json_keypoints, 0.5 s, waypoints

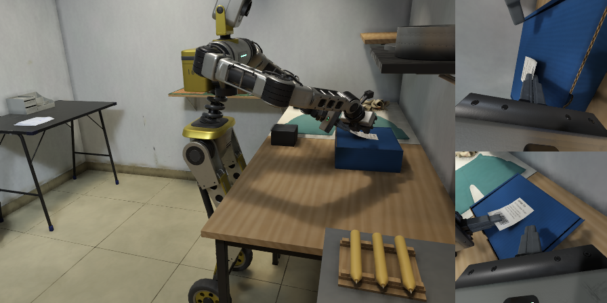R 589 11 909, 35 68 -64, 89 -46 0, 0. L 538 115 876, 89 -12 -43, -44 -3 -90, 0. Base. Camera 526 -1364 1307, -32 88 -34, 94 33 -4
{"right": {"points": [546.7, -70.2, 985.9, 580.2, 15.9, 908.7, 597.9, 6.7, 908.7]}, "left": {"points": [430.9, 129.5, 927.3, 533.8, 114.4, 866.5, 542.6, 115.0, 884.7]}, "base": [0.0, 0.0, 0.000]}

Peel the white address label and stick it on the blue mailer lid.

{"right": {"points": [546.7, -70.1, 985.9, 580.0, 16.1, 908.7, 597.9, 6.8, 908.7]}, "left": {"points": [432.2, 129.2, 922.8, 533.5, 114.2, 859.3, 542.7, 114.7, 877.1]}, "base": [-0.2, 0.0, 0.000]}
